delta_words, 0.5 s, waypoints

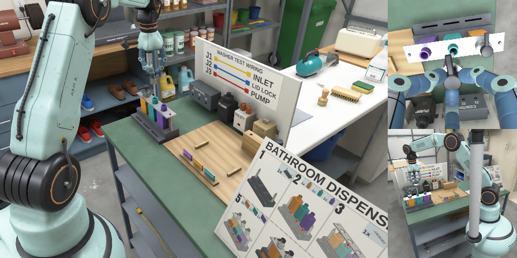R -149 433 960, 1 100 -1, 2 1 100, 17, tips 0 -17 145, 14 8 145, -14 8 145. Base. Camera 679, 0 59 81, 100 -1 0

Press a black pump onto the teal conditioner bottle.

R down 22 away 1 tipaway 0 close 15t500517491i478488486m522488486 B500500500
